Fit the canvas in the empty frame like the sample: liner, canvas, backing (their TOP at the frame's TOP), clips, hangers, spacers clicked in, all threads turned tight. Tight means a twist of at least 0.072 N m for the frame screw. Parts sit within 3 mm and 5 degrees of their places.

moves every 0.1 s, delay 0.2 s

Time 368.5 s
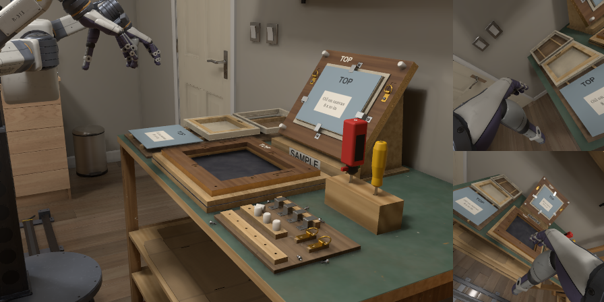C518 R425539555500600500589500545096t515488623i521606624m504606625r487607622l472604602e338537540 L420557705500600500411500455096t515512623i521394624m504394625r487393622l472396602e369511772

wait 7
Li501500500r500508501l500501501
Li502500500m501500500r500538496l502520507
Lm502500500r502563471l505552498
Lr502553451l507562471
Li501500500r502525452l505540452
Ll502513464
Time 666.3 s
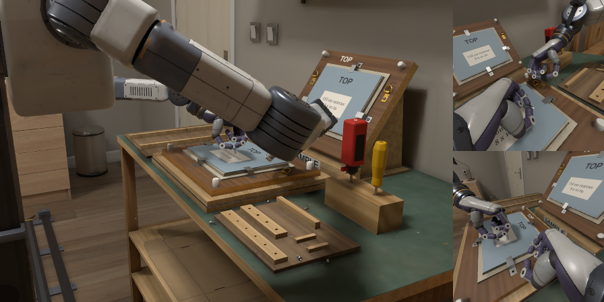C518 R528599543444581518526496597004t518533606i518561608m506544574r490540566l479539559e522548435 L504599561519590460402519494000t517465606i519446608m506456572r490460564l479461557e391558599

R520503470499474475500 L474502503517536501500
R520504470501474476500 L474502503517535499500
R518508473502477479500 L475503502515531498500
R516513475502481482500 L476503502513527498500
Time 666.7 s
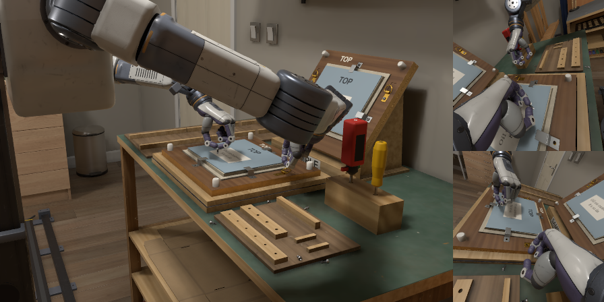C518 R538601530473596499487497599004t518533606i518561608m506544574r490540566l479539559e526541433 L493600563500598479412510546000t517465606i519446608m506456572r490460564l479461557e395546608

R512520480502486488500 L473508503510523498500
R510525484502491492500 L471513505508518498500
R508526489501495496500 L479515503505511499500
R506523492501498498500 L492513501
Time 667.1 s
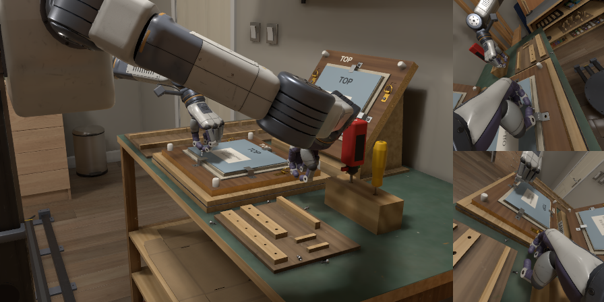C518 R545607520496600499462500593004t518533606i518561608m506544574r490540566l479539559e526541428 L482602565499600497436502576000t517465606i519446608m506456572r490460564l479461557e393542610

R504517495501499499500e498504501 L500510500500501500500
R503512496500499499500 L501507501
R502506498 L501504500
hold
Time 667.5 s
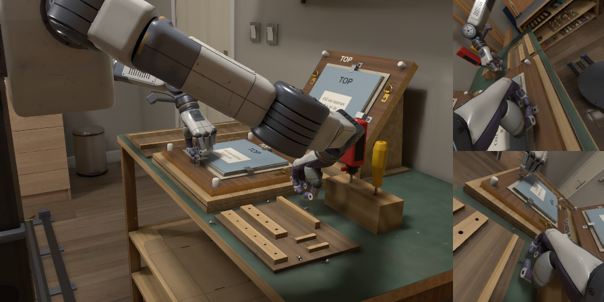C518 R548616517499600500459500591004t518533606i518561608m506544574r490540566l479539559e524544428 L479607565500600500441500581000t517465606i519446608m506456572r490460564l479461557e391542610

hold
hold
hold
L499501501501499498500
L498502501502499496500
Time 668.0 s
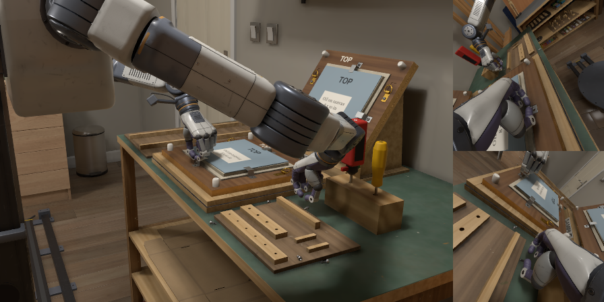C518 R548617517500600500458500591004t518533606i518561608m506544574r490540566l479539559e524545428 L479608565500600500441500581000t517465606i519446608m506456572r490460564l479461557e391542609

hold
hold
L501501501
hold
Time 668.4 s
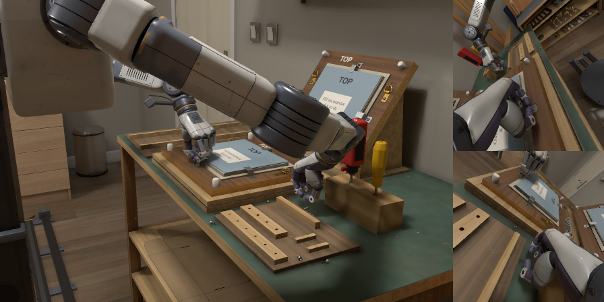C518 R548617517500600500458500591004t518533606i518561608m506544574r490540566l479539559e524545428 L478608566503600501440501580000t517465606i519446608m506456572r490460564l479461557e389542609

L501501500
L501501500
L501502500
hold
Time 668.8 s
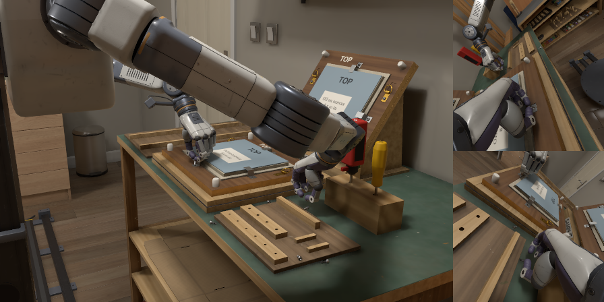C518 R548617517500600500458500591004t518533606i518561608m506544574r490540566l479539559e524545428 L479609566503600501440501580000t517465606i519446608m506456572r490460564l479461557e389542609

L501502499
L500502499
L500503500
hold
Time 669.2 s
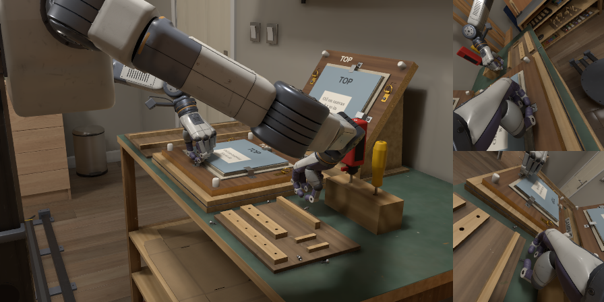C518 R548617517500600500458500591004t518533606i518561608m506544574r490540566l479539559e524545428 L479610566503600501440501580000t517465606i519446608m506456572r490460564l479461557e390542609

L500501500
hold
hold
hold
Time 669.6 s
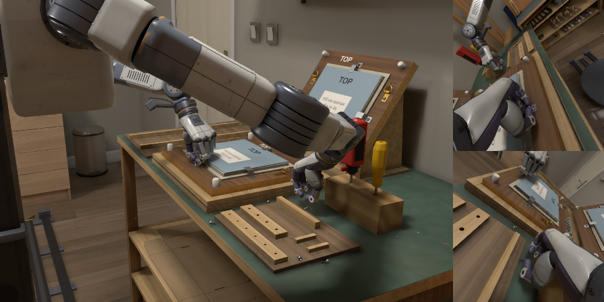C518 R548617517500600500458500591004t518533606i518561608m506544574r490540566l479539559e524545428 L479610566503600501440501580000t517465606i519446608m506456572r490460564l479461557e390543609

hold
R501507501500502500500t500499500i500501500 Lt500499500
R501514502500504500500 Lt500501500i500501500
R500517502500505500500 Lt500502500i500498500
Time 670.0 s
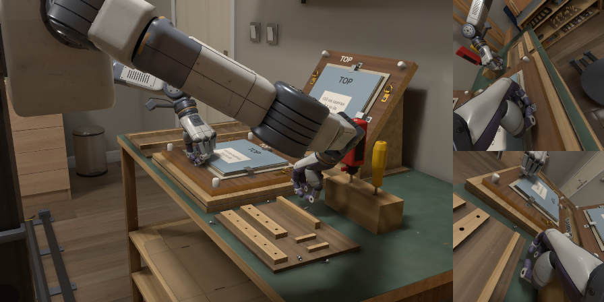C518 R548617517500600500459500591004t518533606i518561608m506544574r490540566l479539559e524545428 L479610566503600501440501580000t517465606i519446608m506456572r490460564l479461557e390543609

R500515501500504500500 L500499500t500505500i499495500
R500510500 L500495500t500503500i499492500m500500501r500500501l500500501
R500506500t500505500i500495500 L500490500t500501500m500500502
L501485500i500497500r500500502l500500501
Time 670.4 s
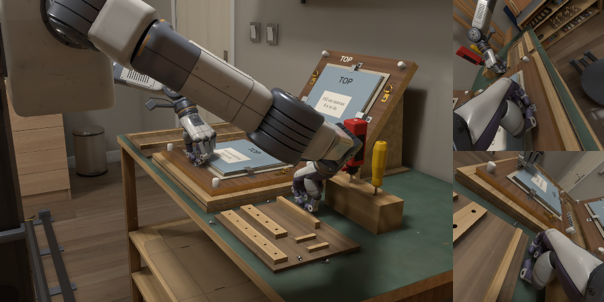C518 R548624517500600500464500593006t518532606i518562608m506544574r490540566l479539559e523547430 L479610566503600501440501580003t517468606i518443608m506456572r490460564l479461558e390543609

Ri501495500 L504482499499499500500t500499500l501500501
Ri501495500 L511480499496493501500m500500501
Ri501495500 L518480498493486502500
Rt500501500i500495499 L522486498490479503500
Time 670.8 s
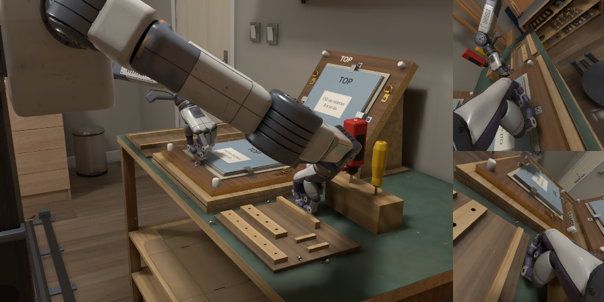C518 R548625518500600500464500593000t518537606i519557608m506544574r490540566l479539559e522548430 L480604565503600500439502579005t517468606i518439608m506456574r490460566l479461559e390541610

Rt500499500i500498499 L522494498487474504500
Rt500502498i500496498m500500497r500500498l500501498 L522498498485471503500
Rt501503498i501496498r500500497l501500497 L523498499484469502500
Rm500500497r500500497l501501497 L523498498484469501500
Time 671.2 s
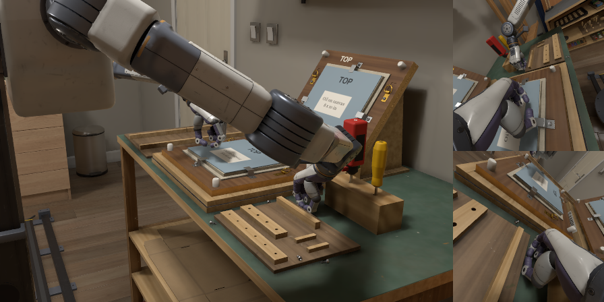C518 R548625517500600500464500593000t517537606i519553607m506544574r490540566l479539559e522548430 L489599564501599485417509555005t517468606i518439608m506456574r490460566l479461559e392542609

Rt500503499m500500497r500500497l501501498 L522499498484469500500
Rm500500497r500500497l500500498 L521499497485469497500
Rm500500497r500500497l500500498 L521499497485469495500
Rm500500497r500500497l500500498 L521499496485469494500
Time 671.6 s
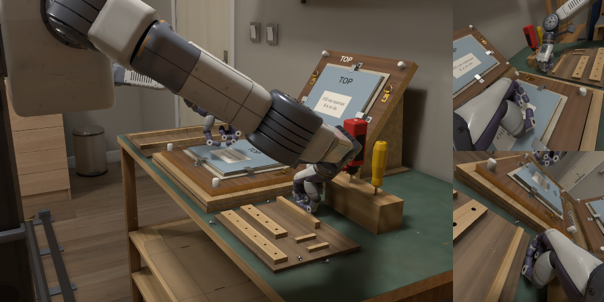C518 R548625517500600500464500593000t518538606i520552607m506544570r490540562l479540556e522548430 L499598563511593465402516510005t517468606i518439608m506456574r490460566l479461559e391547607

L521499496486469493500
Rm500500497r500501498l500501498 L518499496488472493500
L515500497490476494500
L511501498493482495500
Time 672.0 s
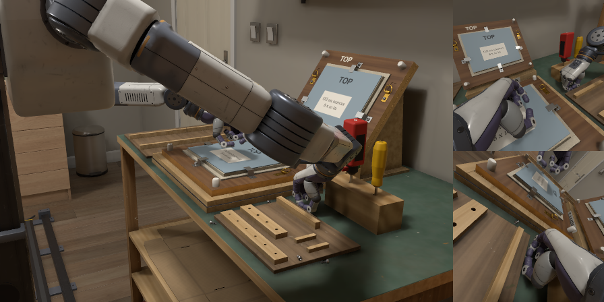C518 R548625518500600500464500593000t518538606i520552607m506544566r490540559l479540553e522548430 L509597561537582457409522464005t517468606i518439608m506456574r490460566l479461559e388562595

Rr499502499 L507501499495488497500
hold
L501500500499498500500
hold
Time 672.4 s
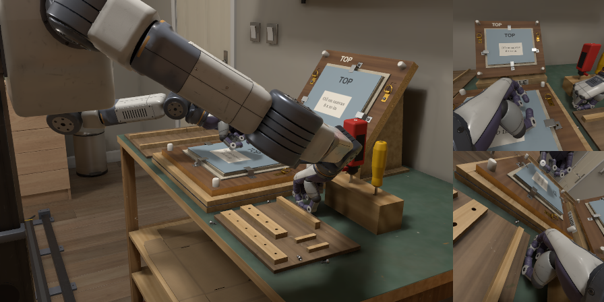C518 R548625517500600500464500593000t518538606i520552607m506544564r490542557l478541552e522548430 L513596560551575459421522442005t517468606i518439608m506456574r490460566l479461559e387576577

hold
hold
R500493500
R500485500
R501481499
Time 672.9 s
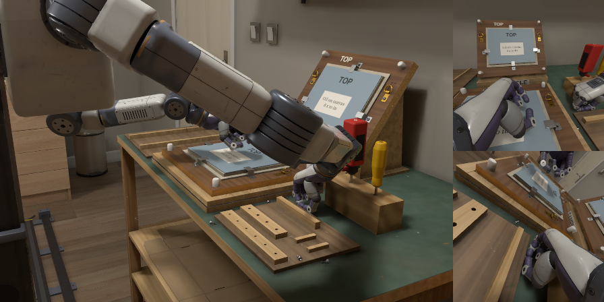C518 R548625517500600500464500593000t518538606i520552607m506544564r490543557l478541552e522548430 L513596560552575459422522442005t517468606i518439608m506456574r490460566l479461559e387577576

R501483497500499500500
R503489487500496500500
R505495477500492500500
R506498469500489500500
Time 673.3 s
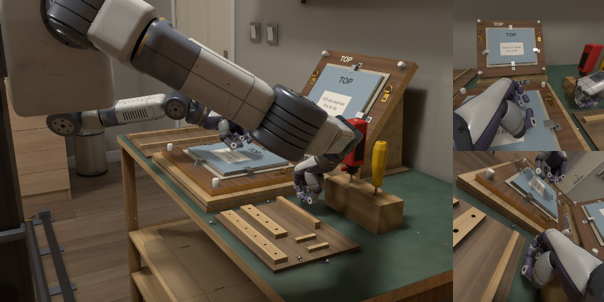C518 R548618517500600500464500593000t518538606i520552607m506544564r490543557l478541552e524545427 L513596560552575459422522442005t517468606i518439608m506456574r490460566l479461559e387577576

R507499467500489500500e501495485
R507500466500488500500e501494486
R507500467500488501500
R507501467500488501500
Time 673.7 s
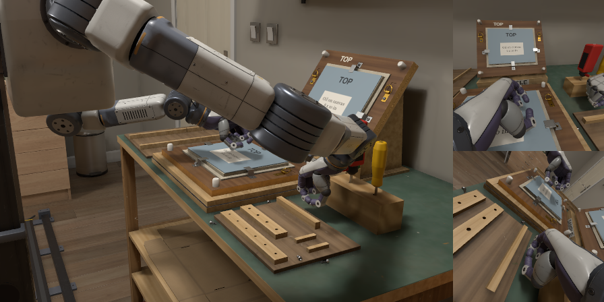C518 R551617505501600500451500587000t518538606i520552607m506544564r490543557l478541552e524544421 L513596560552575459422522442005t517468606i518439608m506456574r490460566l479461559e387577576

R507501466500488500500
R508500467500489500500
R507500467499489500500
R507500467499488500500
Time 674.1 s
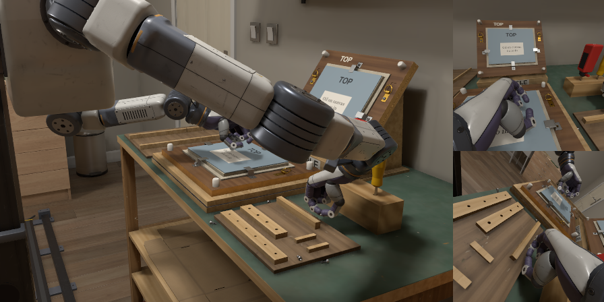C518 R554617491500600501437500578000t518538606i520552607m506544564r490543557l478541552e523542416 L513596560552575459422522442005t517468606i518439608m506456574r490460566l479461559e387577576

R507501469500489500500
R505506478500492500500
R502512488e501500503
R501513496499498500500
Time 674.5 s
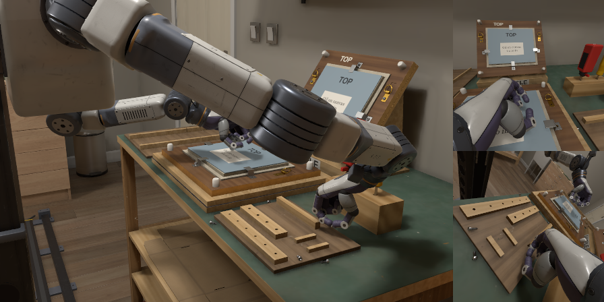C518 R557617478500600501425500566000t518538606i520552607m506544564r490543557l478541552e523541412 L513596560552575459422522442005t517468606i518439608m506456574r490460566l479461559e387577576

R501510499
R500506501
hold
hold
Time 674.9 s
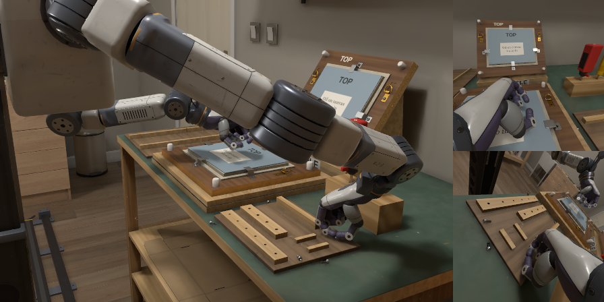C518 R558621474500600500422500563000t518538606i520552607m506544564r490543557l478541552e523542414 L513596560552575459422522442005t517468606i518439608m506456574r490460566l479461559e387577576

hold
Rt500502499
Rt500501500i500499500
Rt500499500i500501500
Rt500497500i500503500
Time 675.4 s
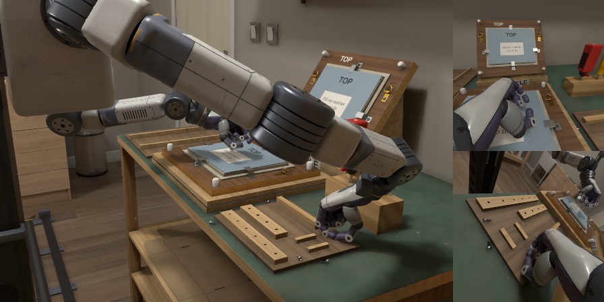C518 R558622475500600500422500563000t518538606i520552607m506544564r490543557l478541552e523542414 L513596560552575459422522442005t517468606i518439608m506456574r490460566l479461559e387577576

R500501500t500494501i500506500
Rt500491501i499512500m500499504r500500503l500499503
Rt500494500i498512500m500500506r500500504
Ri498510501m500500506r500498506
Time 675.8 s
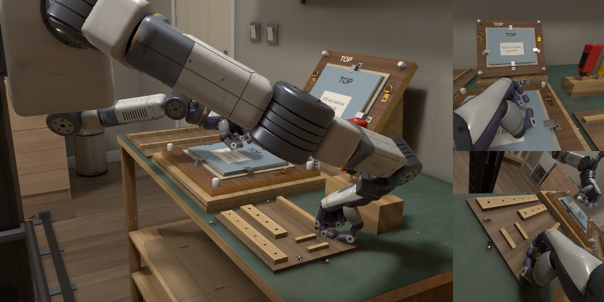C518 R558622475500600500422500563001t518533606i520556607m506544564r490543557l478541552e523542414 L513596560552575459422522442005t517468606i518439608m506456574r490460566l479461559e387577576

Rt500499500i498506500m500500506r500500503l500500502
Ri498504501r500500502
R500499500r500500502l501500502
R500495500
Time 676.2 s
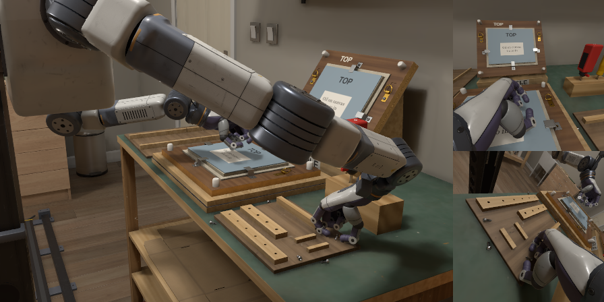C518 R558622475500600500422500563011t518529606i517567607m506543573r490542563l478540556e523542414 L513596560552575459422522442005t517468606i518439608m506456574r490460566l479461559e387577576

R500491500500503500500t500504500i500497500r500499503l501499503
R500489500500516500500i501495500r500499502
R500490499500530500500t500503500i501495500
R499494498501533500500t500499500i500499500
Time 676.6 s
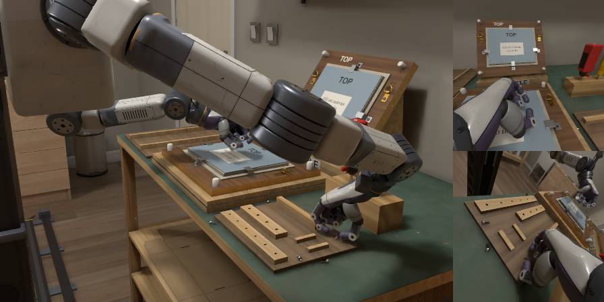C518 R558620475500600500425500566009t518530606i517567608m506543574r490541566l479539559e523541413 L513596560552575459422522442005t517468606i518439608m506456574r490460566l479461559e387577576

R500497498501530500500t500500499i500498498m500500499r500500499l500500499
R500499499500529500500t500501500i500497500m500500501r500499500l500500501e491493474
R500499500500531500500t500499500i500497500m500501500r500500499l500501500
R500499500500534500500t500500501m500500501r500500501l500500501
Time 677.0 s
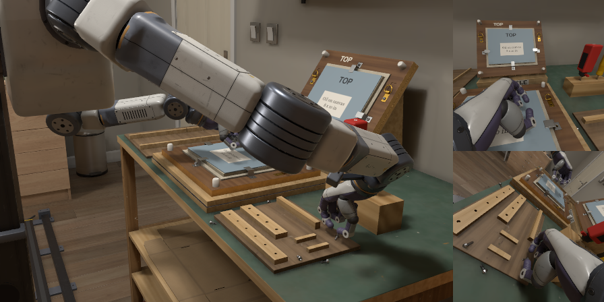C518 R558617474500600500461500592006t518532606i518564607m506543573r490540566l479539559e519540400 L513596560552575459422522442005t517468606i518439608m507456574r490460566l479461559e387577576

R500500498500536500500t500502499i500498499m500500499r500500499l501500499 L500500500
R500500498501534500500t500499500i500499500m500500501r500500501l501500500
R499500499501531500500t500500501r501500500
R499499501500530500500t500500501r500500501e493499490
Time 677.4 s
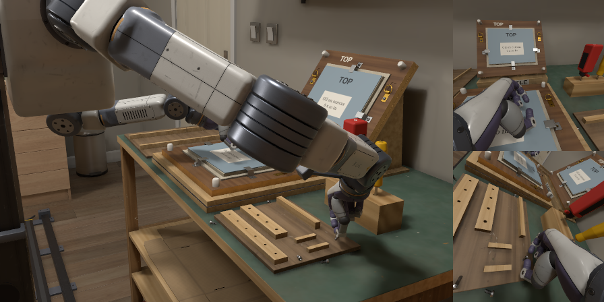C518 R558617474500600499509501600004t518533606i518561607m506543573r490540566l479539559e515536390 L513596560552575459422522442005t517468606i518439608m506456574r490460566l479461559e387577576

R499499501500531500500e487512491
R500499500500532500500e481524493
R500499499500534500500
R501499499500537500500r500500499e483527502
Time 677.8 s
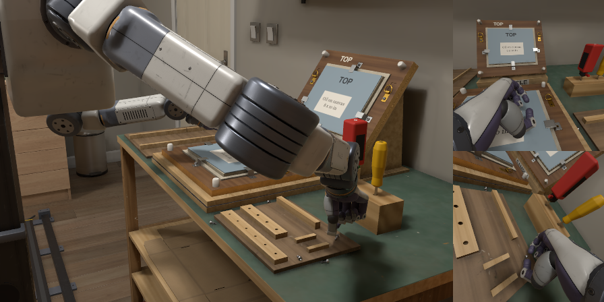C518 R557617474500600500551500586004t518533607i518561608m506543574r490540567l479539559e512537385 L513597560552575459422522442005t517468606i518439608m506456574r490460566l479461559e387577576

R502499499500538499500
R501500499500538499500
R501499499500538499500
R500499499499538500500
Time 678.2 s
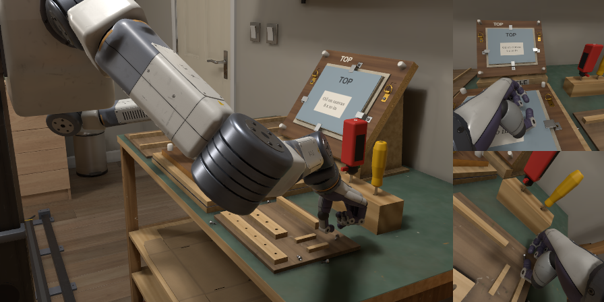C518 R557616473500600500587500549004t518533607i518561608m506543574r490540566l479539559e505548386 L513596560552575459422522442005t517468606i518439608m506456574r490460566l479461559e387577576

R500499499499537500500
R500500500499537500500e499522530
R500500500499537500500
R500500500499536501500
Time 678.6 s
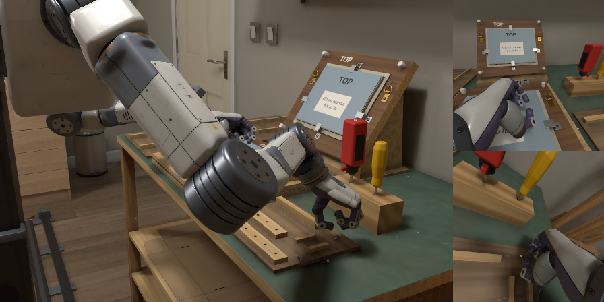C518 R557616473501600501600500497004t518533607i518561608m506543574r490540566l479539559e501559394 L513597560552575459422522442005t517468606i518439608m506456574r490460566l479461559e387577576

R500500500499533501500
R500500500499527500500
R500500500499519500500
R500500500500512500500
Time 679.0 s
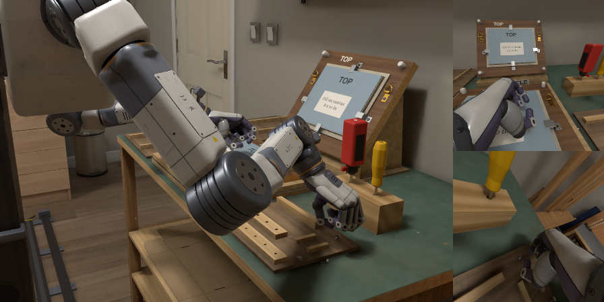C518 R558615472500600500586500450004t518533607i518561608m506543574r490540566l479539559e501567407 L513597560552575459422522442005t517468606i518439608m506456574r490460566l479461559e387577575

R500500500500506500500
hold
hold
hold
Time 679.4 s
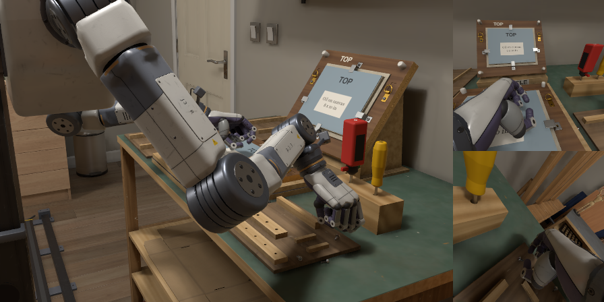C518 R557615472501600500577500437004t518533607i518561608m506543574r490540566l479539559e500569413 L513597560552575459422522442005t517468606i518439608m506456574r490460566l479461559e387577575

hold
R500504500500497500500
R500508500500495501500e501498494
R499512500500492501500e501498492
R500513500500491500500e499498492
R499512500500494500500
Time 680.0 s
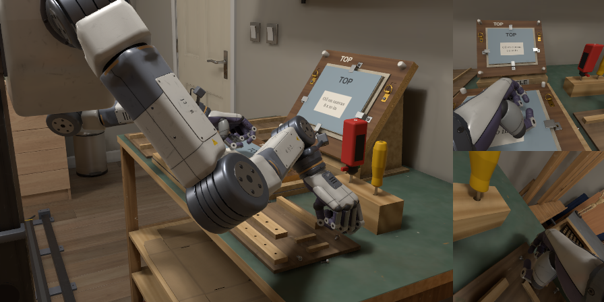C518 R557617472500600500580500440004t518533607i518561608m506543574r490540566l479539559e500569412 L513597560552575459422522442005t517468606i518439608m506456574r490460566l479461559e387577576

R500508500
R499505500
hold
hold
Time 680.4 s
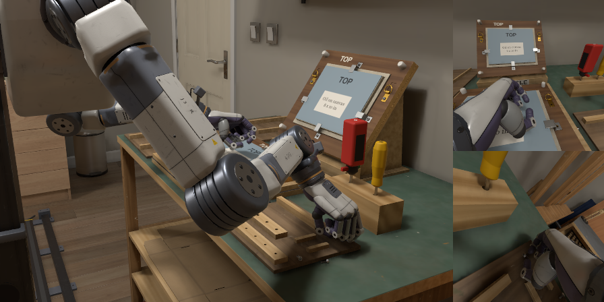C518 R557622472500600500585500447004t518533607i518561608m506543574r490540566l479539559e500569411 L513596560552575459422522442005t517468606i518439608m506456574r490460566l479461559e387577576

R500501500t500505500i501495501
hold
hold
Ri500495500
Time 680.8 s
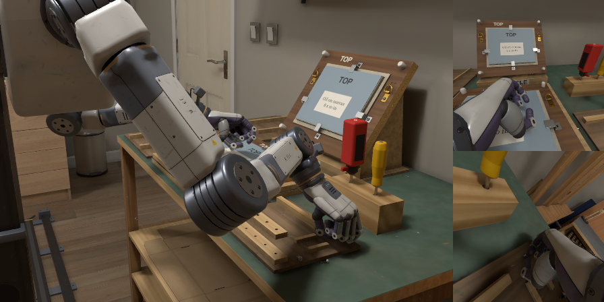C518 R557622472500600500585500447001t518535607i518559608m506543575r490540566l479539559e500569411 L513596560552575459422522442005t517468606i518439608m506456574r490460566l479461559e387577576

Ri500495500
Rt500501500i500495500
Rt500503500
Rt500499500i500499500
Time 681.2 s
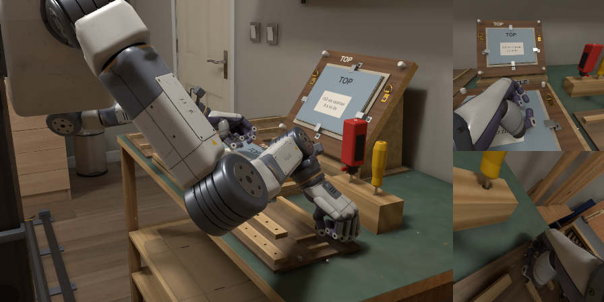C518 R557622472500600500585500447000t518538607i519553608m506543575r490540566l479539559e500569411 L513597560552575459422522442005t517468606i518439608m506456574r490460566l479461559e387577576

Rt500502498i500498498m500500499
Rt501503497i501496497m500500497r500500497l500500497
hold
Rm500500497r500500497
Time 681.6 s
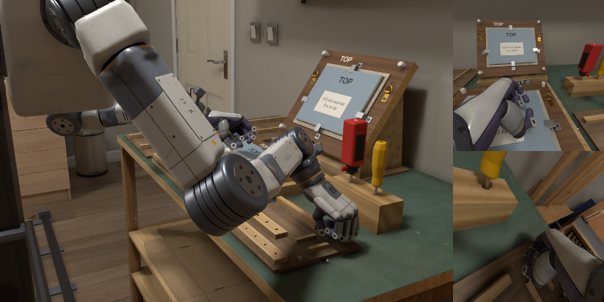C518 R557622472500600500585500447000t518538606i519553608m506543574r490540566l479539559e500569411 L513597560552575459422522442005t517468606i518439608m506456574r490460566l479461559e387577576

Rt500504498m500500497r500500497l501500498
Ri500497499m500500497l501501498
Rm500500497r500500497l500501498
hold
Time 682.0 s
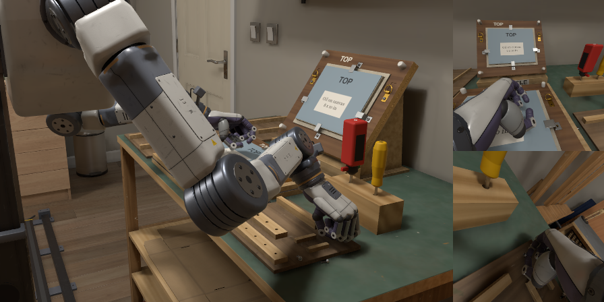C518 R557622472500600500585500447000t518538606i519552607m506544570r490540562l479539556e500569411 L513596560552575459422522442005t517468606i518439608m506456574r490460566l479461559e387577576

Rm500500497r500501498l500500498
hold
hold
R500498500m500501498r500501499l500501499 L501500500501505500500
R500493500 L502500500502511501500
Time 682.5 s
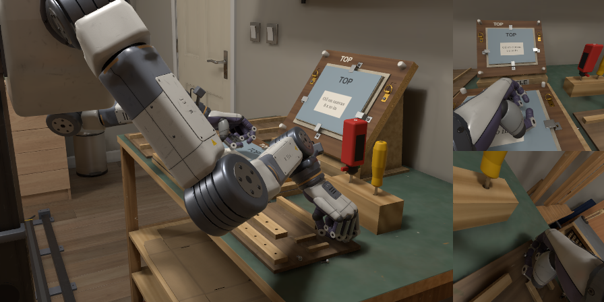C518 R557622473500600500585500447000t518538606i519552607m507544566r490541559l479540553e500569411 L513596560552575459422522442005t517468606i518439608m506456574r490460566l479461559e387577576

R500480502 L503499501502514502500
R499469504r499501499 L503499501502515502500
R498461506501499500500 L502500501502512502500
R495460510502498500500 L501499501501509501500
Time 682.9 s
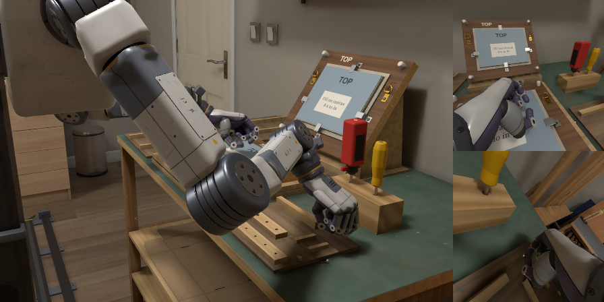C518 R557617473500600500585500447000t518538606i519552608m507545564r490541558l478541552e500568410 L514596560544577454414522455005t517468606i518439608m506456574r490460566l479461559e389571585

R488469523507492498500e505496500
R481482537512485496500e499501499
R475492548516480495500e493505498
R472497554519477496500e489508498
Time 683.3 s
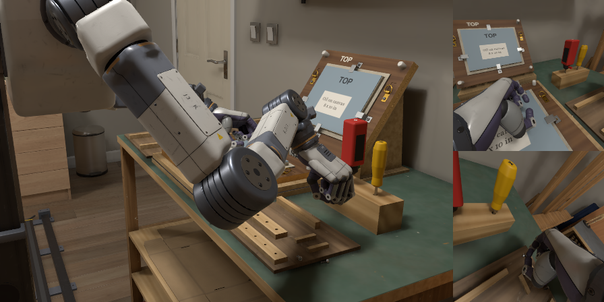C518 R553602481502600507589502454000t518538606i519552608m507545564r490542557l478541552e503566411 L514596560538578451409521465005t517468606i518439608m506456574r490460566l479461559e393564594

R471499556520476496500e489508498
R472499555520477497500e490508500 L500501500
R472500556521477498500e491507503
R473500557521477500500e494506505
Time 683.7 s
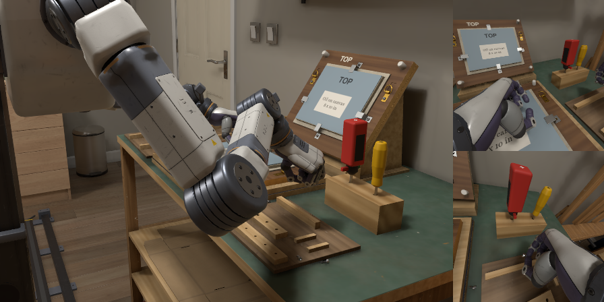C518 R542601504501594533599504486000t518538606i519552608m507545564r490542557l478541552e500569410 L514596560538578451409521465005t517468606i518439608m506456574r490460566l479461559e393564594

R473501557521476502500
R475501556521476504500
R474501558521476505500
R475500557520477506500e513496524
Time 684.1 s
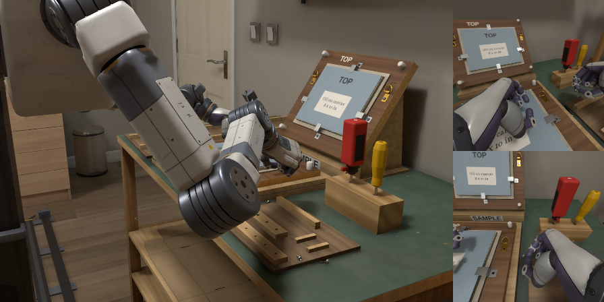C518 R530600528484581557598504521000t518538606i519552608m507545564r490542557l478541552e497571413 L514596560538578451409521465005t517468606i518439608m506456574r490460566l479461559e393564594

R478500551517479506500e519491525
R483500543515483505500e521488525
R488501531511488504500
R492501521508492503500
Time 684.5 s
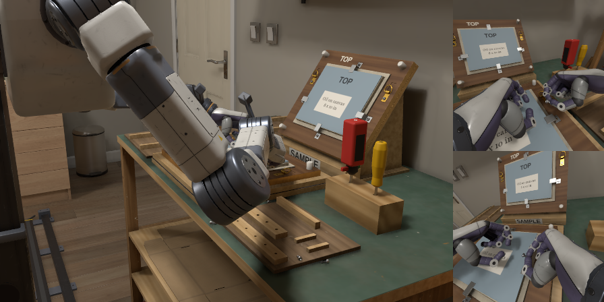C518 R518599551458562566586503551000t518538606i519552608m507545564r490542557l478541552e502570423 L514596560538578451409521465005t517468606i518439608m506456574r490460566l479461559e393564594

R497501510504496501500
hold
hold
R500500500
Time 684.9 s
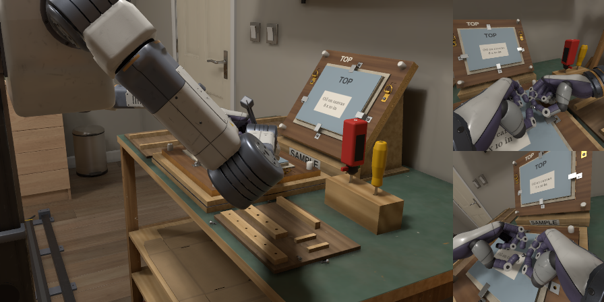C518 R515599558450554567580500560000t518538606i519552608m507545564r490542557l478541552e507566430 L514596560538578451409521465005t517468606i518439608m506456574r490460566l479461559e393564594

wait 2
L501500498
L501500497499501500500t500495500i500506500
L501500497
L501501499499500500500i501506499
Li501506499
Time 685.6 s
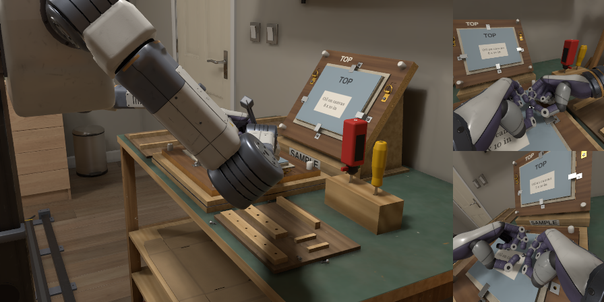C518 R515599558450554567580500560000t518538606i519552608m507545564r490542557l478541552e507566430 L514596560537578450409521465004t517467606i518440608m507456574r490460566l479461559e393564593

L500500500
Lt500499500
Lt500498500
Lt501496500i500501500
